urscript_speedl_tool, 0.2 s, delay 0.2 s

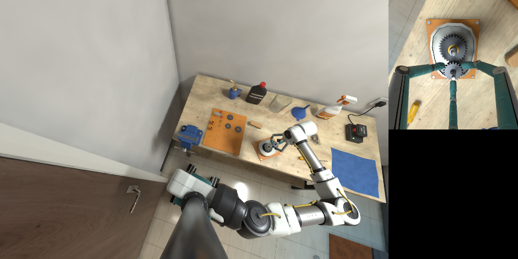R 562 1011 280, -1 100 0, 22 0 98, 41, tips 0 -27 199, 23 13 200, -24 13 199. Base. Camera 1096, -1 93 36, 100 1 0

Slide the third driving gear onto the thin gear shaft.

speedl(in_tool([0.147, 0.049, -0.098, 0.00, 0.00, -0.17]), a=5)
rq_move(173)
set_thumb([0.000, -0.043, -0.001])
set_index([0.033, 0.025, -0.001])
set_middle([-0.035, 0.021, 0.000])
set_base([0.000, 0.000, 0.00])
